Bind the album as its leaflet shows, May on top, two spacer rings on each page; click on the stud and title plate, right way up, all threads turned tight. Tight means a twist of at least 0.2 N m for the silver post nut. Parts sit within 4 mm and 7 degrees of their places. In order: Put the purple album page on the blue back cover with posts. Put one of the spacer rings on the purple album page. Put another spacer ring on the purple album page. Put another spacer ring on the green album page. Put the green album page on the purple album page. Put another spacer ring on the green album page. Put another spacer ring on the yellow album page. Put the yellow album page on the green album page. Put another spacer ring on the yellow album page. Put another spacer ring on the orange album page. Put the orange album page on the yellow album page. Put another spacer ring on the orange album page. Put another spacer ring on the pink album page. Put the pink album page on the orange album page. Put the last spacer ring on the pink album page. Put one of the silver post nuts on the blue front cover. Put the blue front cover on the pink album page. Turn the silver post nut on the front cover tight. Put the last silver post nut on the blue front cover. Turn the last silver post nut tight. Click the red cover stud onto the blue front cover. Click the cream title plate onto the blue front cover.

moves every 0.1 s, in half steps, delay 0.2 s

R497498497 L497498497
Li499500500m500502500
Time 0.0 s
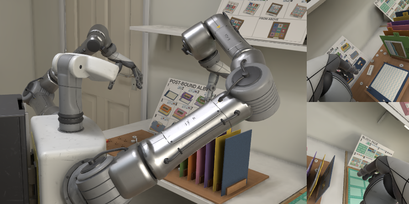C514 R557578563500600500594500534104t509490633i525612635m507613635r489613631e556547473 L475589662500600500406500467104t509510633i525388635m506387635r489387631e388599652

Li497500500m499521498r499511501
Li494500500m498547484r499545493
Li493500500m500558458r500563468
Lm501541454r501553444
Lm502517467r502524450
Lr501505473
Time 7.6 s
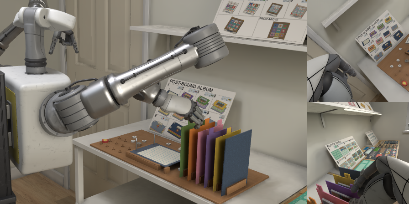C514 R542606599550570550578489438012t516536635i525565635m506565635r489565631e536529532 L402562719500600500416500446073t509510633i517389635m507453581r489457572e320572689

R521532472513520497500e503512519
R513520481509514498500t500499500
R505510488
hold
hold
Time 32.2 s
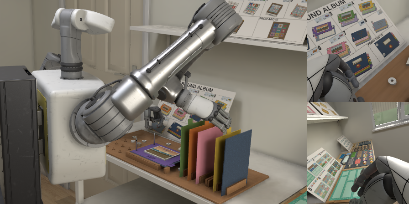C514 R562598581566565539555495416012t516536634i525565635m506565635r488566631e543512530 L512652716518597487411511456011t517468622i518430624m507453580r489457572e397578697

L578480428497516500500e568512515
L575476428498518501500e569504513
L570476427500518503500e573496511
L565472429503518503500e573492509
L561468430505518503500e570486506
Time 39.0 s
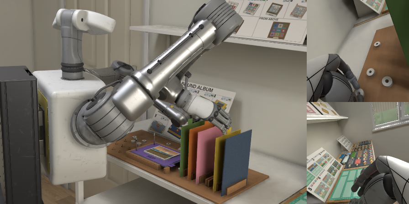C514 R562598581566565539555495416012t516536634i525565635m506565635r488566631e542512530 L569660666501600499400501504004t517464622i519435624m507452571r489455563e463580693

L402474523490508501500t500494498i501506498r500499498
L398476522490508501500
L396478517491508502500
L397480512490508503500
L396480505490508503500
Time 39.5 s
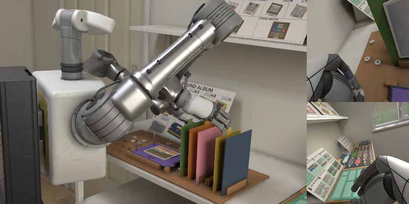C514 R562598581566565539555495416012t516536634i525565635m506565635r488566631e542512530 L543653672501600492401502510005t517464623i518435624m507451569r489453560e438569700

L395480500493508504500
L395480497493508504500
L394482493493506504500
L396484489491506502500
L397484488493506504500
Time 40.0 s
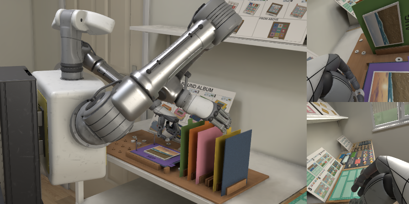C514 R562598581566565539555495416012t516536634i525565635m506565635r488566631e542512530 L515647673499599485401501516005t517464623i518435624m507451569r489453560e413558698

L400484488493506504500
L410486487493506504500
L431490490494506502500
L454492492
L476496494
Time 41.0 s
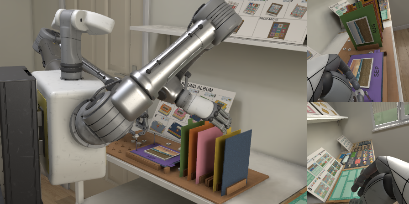C514 R562598581566565539555495416012t516536634i525565635m506565635r488566631e543512530 L487643670496598479402501522005t517464623i518435624m507451569r489453560e390549689

L498496488
L498496486t500494498i501506497m500500499
L498498486501502502500t500494498
L498498488t500494498
L499500493t500494498
L499504496t500494498
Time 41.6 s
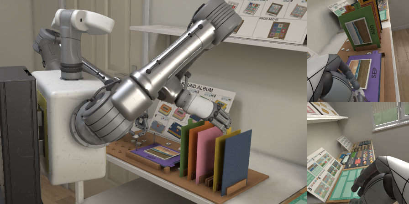C514 R562598581566565539555495416012t516536634i525565635m506565635r488566631e542512530 L487643668494598479403499523005t517464623i518435624m507451568r489453560e390549689

L499506496t500494498
L500506497t500494498
L500506497t499494498
L499506498t499494498
L497508497t499494498
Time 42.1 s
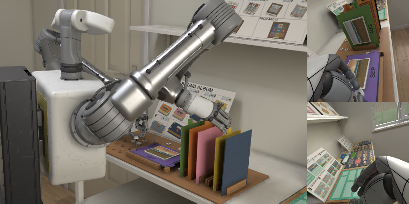C514 R562598581566565539555495416012t516536634i525565635m506565635r488566631e542512530 L487645667494598479403500523005t517464623i518435624m507451568r489453560e391550690

L497508497t499494498
L497508497t499494498
L499510498t499494498
L500510497t499494498
L499510496t499494498
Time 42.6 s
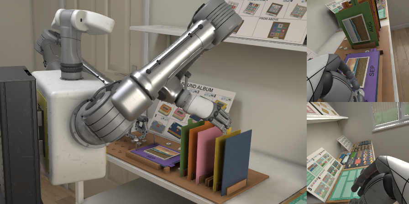C514 R562598581566565539555495416012t516536634i525565635m506565635r488566631e542512530 L487647667494598479403499523005t517464623i518435624m507451568r489453560e392551691

L499510496t499494498
L499508496t499494498
L499508498t499494498
L499510498t499494498
L499510496t499494498
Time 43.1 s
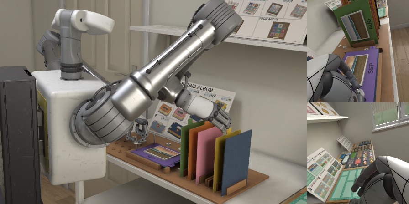C514 R562598581566565539555495416012t516536634i525565635m506565635r488566631e542512530 L487651667494598479403499523005t517464623i518435624m507451568r489453560e393552691

L497510497t499494498
L499510498t499494498
L500510497t499494498
L500508497t499494498
L497508497t499494498
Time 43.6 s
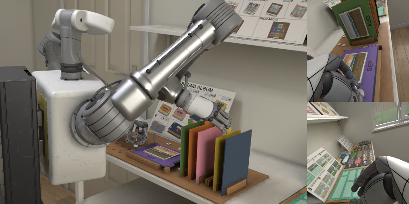C514 R562598581566565539555495416012t516536634i525565635m506565635r488566631e542512530 L487654667494598479403499523005t517464623i518435624m507451568r489453560e395553692

L497510497t499494498
L500510497t499494498
L500510497t499494498i501507497
L499508496t499494498
L499504496t499494498
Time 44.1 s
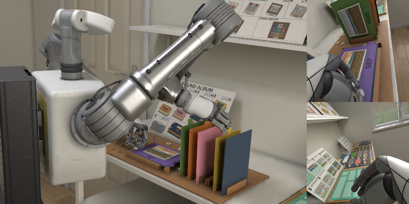C514 R562598581566565539555495416012t516536634i525565635m506565635r488566631e542512530 L487657667494598479403499523005t517464623i518435624m507451568r489453560e396555693

Lt499494498
Lt499494498
Lt499494498
Lt499495498i501505497
L499488498t500498499i501502499
L499472498t500501500i500499500
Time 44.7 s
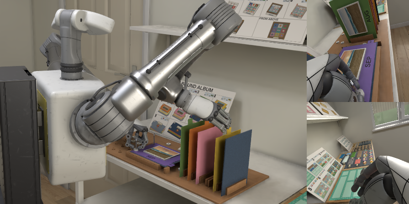C514 R562598581566565539555495416012t516536634i525565635m506565635r488566631e542512530 L487658667494598479403499523005t517464623i518435624m507451568r489453560e397555693

L500450497
L502430496500498500500
L514436485498488501500t499504500i499496500m500501505r500502504
L530454474497476500500m500501506r500501506
L542480469499470498500m500500506r500501506
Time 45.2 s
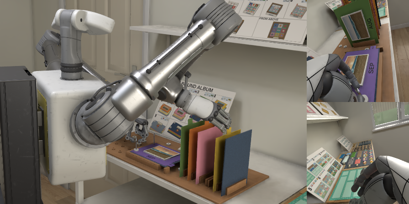C514 R562598581566565539555495416012t516536634i525565635m506565635r488566631e542512530 L487646667495598479402500521006t517465623i518434624m507451568r489453560e391550690

L544502465499468498500m500500506r500501506
L544514462496468498500m500500506r500501505
L544518462496466498500m500500502r500501504e549536527
L546518461497464497500m500500502
L548516461497464497500m500500502
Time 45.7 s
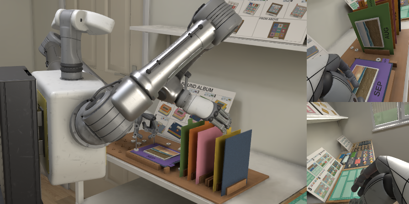C514 R562598581566565539555495416012t516536634i525565635m506565635r488566631e543512530 L499644659501597476400499492011t517468623i518430624m507453578r489456570e400557695

L547516463497464497500m500500502e573546521
L547516463497464497500m500500501e587534518
L548514461497466497500e600526512
L547516460499466498500e604532508
L546516461499464498500e605544500
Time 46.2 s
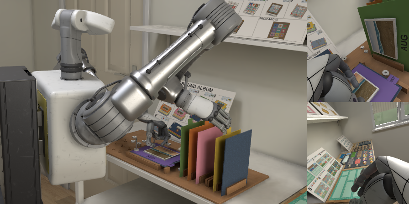C514 R562598581566565539555495416012t516536634i525565635m506565635r488566631e542512530 L513649649511596476409500459011t517468623i518430624m507453580r489456571e421567700

L546516461499464498500
L545514464500466500500
L542514466500468500500
L533512471500474500500e572546483
L523510478500482500500
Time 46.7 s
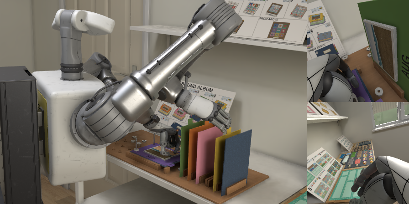C514 R562598581566565539555495416012t516536634i525565635m506565635r488566631e542512530 L526654639520596479427500432011t517468623i518430624m507453580r489456571e448579698

L512506487500488500500
hold
hold
hold
L502512493
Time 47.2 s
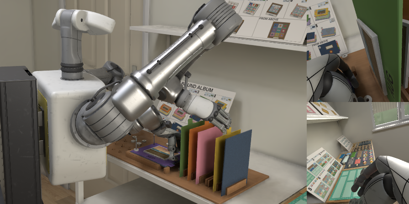C514 R562598581566565539555495416012t516536634i525565635m506565635r488566631e542512530 L531656636523595481436500423011t517468623i518430624m507453580r489456571e455584696

L505526490500502500500
L507534489
L507536489
L505532490
L505526493e513512494
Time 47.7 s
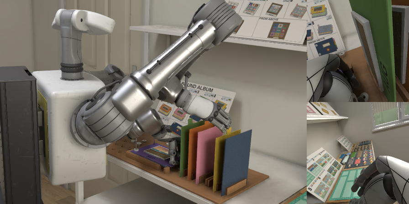C514 R562598581566565539555495416012t516536634i525565635m506565635r488566631e542512530 L532661634523595481435500424010t517467622i518430624m507453580r489456571e457590695

Le507506496
hold
L499510498
Lt500501499
hold
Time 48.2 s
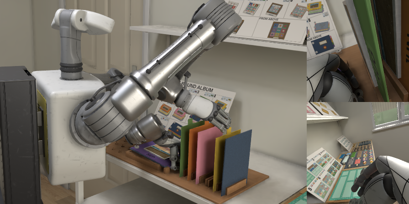C514 R562598581566565539555495416012t516536634i525565635m506565635r488566631e542512530 L533665634523596482436501424011t517468623i518430624m507453580r489456571e459592694

Lr501500501
hold
hold
hold
Lt500501501i500501500
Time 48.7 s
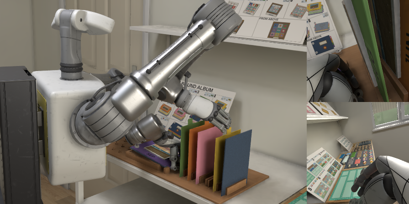C514 R562598580566565539555495416012t516536634i525565635m506565635r488566631e542512530 L533665634523596483435501424012t517469622i518430624m507453580r490457571e460592694

Lt500497501i500504500
Lt501496501i501505500
Lt501495500i501505500
Lt501494500i501505500
Lt501494500i500505500
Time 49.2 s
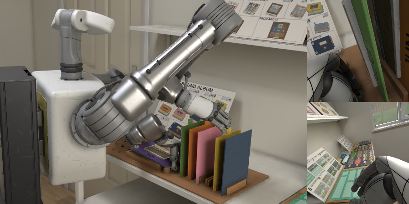C514 R562598580566565539555495416012t516536634i525565635m506565635r488566631e542512530 L533665634522596483435502424006t517466623i519435624m507453580r490457571e460592694

Lt500499499i500501499
Lt500496498i500505497m500500499r500500499
Lt500494497i501507496m500500496r500500497
Lt500494498
Lt500493498m500500497r500500497
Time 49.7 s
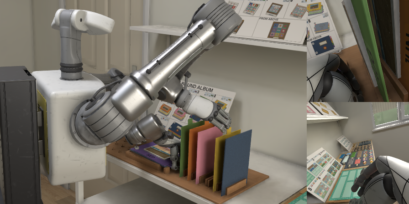C514 R562598581566565539555495416012t516536634i525565635m506565635r488566631e542512530 L533665634523596483435502424004t517464623i518435624m507453578r489457571e460592694

Lt500493498m500500497r500500497
Lt500493498m500500497r500500497
hold
Lt500493498m500500497r500500497
hold
Lt500493498m500500497r500500497
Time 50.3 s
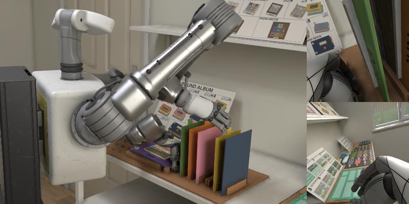C514 R562598581566565539555495416012t516536634i525565635m506565635r488566631e542512530 L533665634522596483435501424004t517464623i518435624m507453573r489456567e459592694

Lt500493498m500500497r500499497
hold
Lt500493498m500499498r500499497
hold
hold
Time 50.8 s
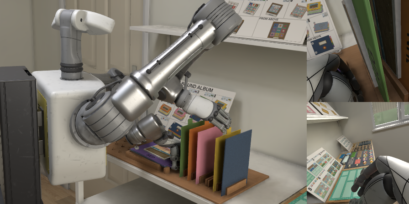C514 R562598581566565539555495416012t516536634i525565635m506565635r488566631e542512530 L533665634522596482435501424004t517464623i518435624m507452568r489455564e459592694

Lt500493498r500499497
hold
hold
Lt500493498
Lt500493498
Lt500493498
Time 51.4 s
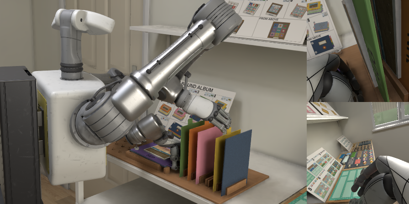C514 R562598581566565539555495416012t516536634i525565635m506565635r488566631e542512530 L533665634522596482435501424005t517464623i518435624m507451568r488454561e459592694

Lt500493498
L497506497t500493498
L497500497t500493498
L497490500500500500500t500493497
L493470511500502500500t500493497
L487452524t500494498
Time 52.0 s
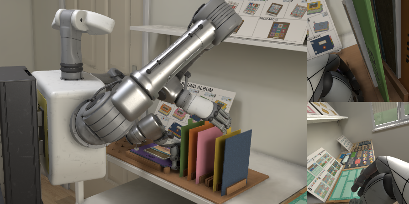C514 R562598581566565539555495416012t516536634i525565635m506565635r488566631e542512530 L533665634522596482435500424005t517464623i518435624m507451568r488454561e459591694

L472452547500504500500t500496498i501504498m500500502r500500501e439442524
L459464572501508502500t500496499m500501503r500501503e407436527
L454468584500510503500t500496498m500501504e388434522
L452470588501510504500t500496499r501501503e388432514
L453470587503510503500t500496498m500500502
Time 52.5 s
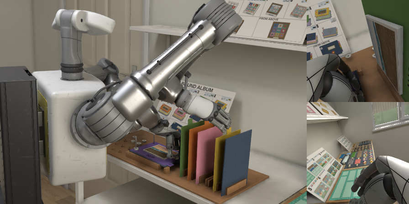C514 R562598581566565539555495416012t516536634i525565635m506565635r488566631e542511530 L526655647520596481432500427005t517464623i519435624m507452570r489454562e439576700

L453470587501510502500t500495498i501505498
L452470588501508502500t500494498i501506498m500500499r500500499
L452470588503508503500t500494498m500500498
L454472581503508503500t500493498i501507497m500499497r499499497
L460478573501508502500t500493498
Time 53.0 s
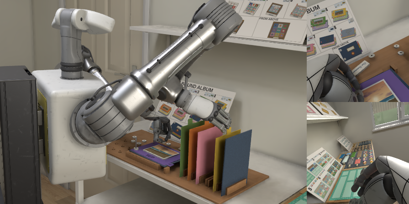C514 R562598581566565539555495416012t516536634i525565635m506565635r488566631e543511530 L514647672516597481425499433004t517464622i519435624m507452572r489455564e410560698

L470490554501506502500t500493498m500499498r500499498
L480502535t500493498
L490504516t500493498m500500499
L497502503t500495499i501505498
Lt499496499i500504498m500501502r500501501
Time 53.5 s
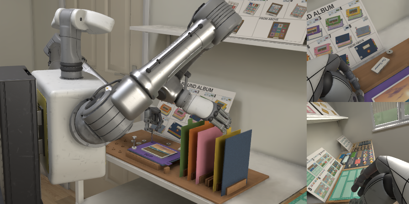C514 R562598581566565539555495416012t516536634i525565635m506565635r488566631e543512530 L505644688514597481422499437005t517464622i519436624m507451569r489454561e400555695

Lt499496499m500501503r500501503
Lt499496499m500501504
L500496494503502500500t500496498r500501503
L502492490t500496498
L505490488t500496498m500500501
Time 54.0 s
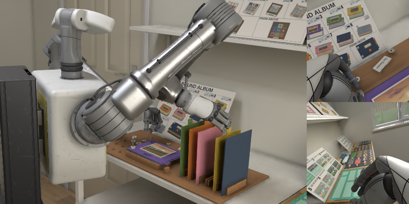C514 R562598581566565539555495416012t516536634i525565635m506565635r488566631e543512530 L505645688513597482422499437004t517464623i518436624m507453572r489455564e400555695

L505492488502500499500t500496499
L502494490t499496499
L500500494t499496499
L500504497t499496499
L499506498t499496499
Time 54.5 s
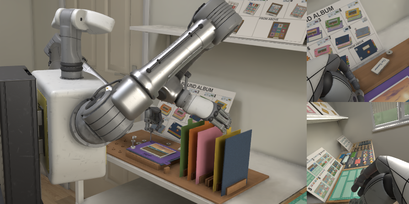C514 R562598581566565539555495416012t516536634i525565635m506565635r488566631e543512530 L506643686514598483422500438004t517465623i518436624m507453573r489456565e401556695

L497504497t499496499
L497504497t499496498
L499506498t499496498
L500508497t499496498
L500508497t499496499
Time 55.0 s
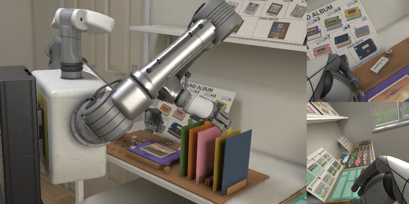C514 R562598581566565539555495416012t516536634i525565635m506565635r488566631e543512530 L506645686514598483422500438004t517465623i518436624m507453573r489456565e401557695

L499508498t499496499
L497510497t499496499
L499510496t499496499
L500510497t499496499
L499508498t499496499
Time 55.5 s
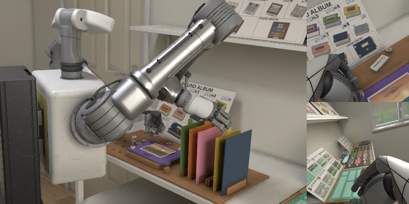C514 R562598581566565539555495416012t516536634i525565635m506565635r488566631e543512530 L506648686514598483422500438005t517465622i518436624m507453573r489456565e403558696

L499508498t499496499
L499508498t499496499
L497510497t499496499
L499510496t499496498
L500510497t499496498
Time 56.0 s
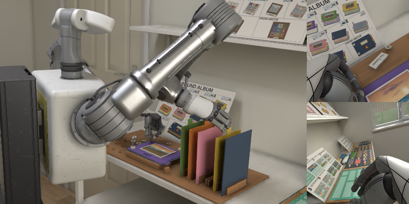C514 R562598581566565539555495416012t516536634i525565635m506565635r488566631e543512530 L506651686514598483422500438004t517465623i518436624m507453573r489456565e403560697

L499512498t499496498
L499496498t499495499i501505498r500500499
Lt499495499m499500501
Lt499495499r500499499
Lt499495499m500500499r500499499
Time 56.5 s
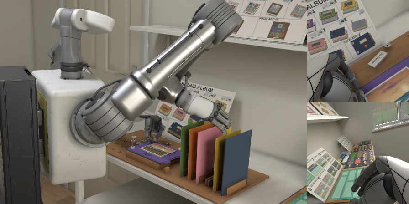C514 R562598581566565539555495416012t516536634i525565635m506565635r488566631e543512530 L507652686513598483422500438004t517465623i519436624m507453573r489456565e404560697

Lt499495498m500500499
Lt499495498
L497500497t499496498i501504498
L497504497t499496498m500500501r500501501
L500508497t499496499
